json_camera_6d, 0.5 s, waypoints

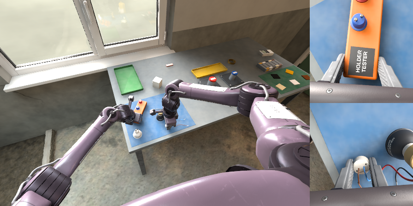R 74 129 808, 0 62 78, -18 -77 61, 27. L -115 89 833, 12 20 97, 97 20 -16, 55. Base. Camera 725, 0 -63 -78
{"right": {"position": [0.074, 0.129, 0.808], "rotation": [-0.983, 0.144, -0.115, -0.184, -0.768, 0.614], "gripper": 0.027}, "left": {"position": [-0.115, 0.089, 0.833], "rotation": [0.231, -0.958, 0.168, 0.965, 0.204, -0.163], "gripper": 0.055}, "base": [0.000, 0.000, 0.000]}

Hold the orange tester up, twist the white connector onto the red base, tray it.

{"right": {"position": [0.071, 0.110, 0.785], "rotation": [-0.983, 0.144, -0.115, -0.184, -0.764, 0.618], "gripper": 0.000}, "left": {"position": [-0.115, 0.074, 0.813], "rotation": [0.225, -0.960, 0.165, 0.967, 0.199, -0.157], "gripper": 0.045}, "base": [0.000, 0.000, 0.000]}
